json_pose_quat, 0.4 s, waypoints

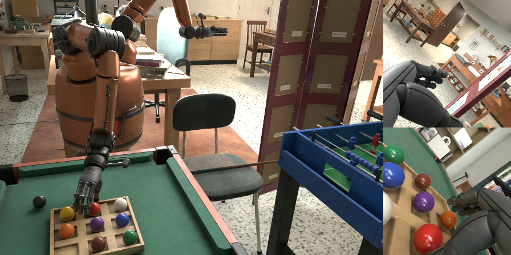R 432 -580 787, 17 -43 -89, 35 -82 46, 81, tips 12 -10 103, 18 89 104, 3 89 106, -11 90 102. L 386 569 1165, 96 26 2, 26 -96 8, 81, tips 13 10 103, 18 -89 104, 3 -89 105, -11 -90 102. Camera 982 -1156 1359, -37 84 -39, 91 42 5
{"right": {"position": [0.432, -0.580, 0.787], "rotation": [0.232, 0.952, 0.193, 0.045], "gripper": 0.081, "thumb": [0.012, -0.010, 0.103], "index": [0.018, 0.089, 0.104], "middle": [0.003, 0.089, 0.106], "ring": [-0.011, 0.090, 0.102]}, "left": {"position": [0.386, 0.569, 1.165], "rotation": [0.065, -0.689, -0.123, -0.712], "gripper": 0.081, "thumb": [0.013, 0.010, 0.103], "index": [0.018, -0.089, 0.104], "middle": [0.003, -0.089, 0.105], "ring": [-0.011, -0.090, 0.102]}}

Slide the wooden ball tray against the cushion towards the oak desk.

{"right": {"position": [0.432, -0.579, 0.783], "rotation": [0.225, 0.953, 0.197, 0.045], "gripper": 0.080, "thumb": [0.013, -0.011, 0.103], "ring": [-0.011, 0.091, 0.102]}, "left": {"position": [0.385, 0.570, 1.164], "rotation": [0.061, -0.689, -0.119, -0.712]}}
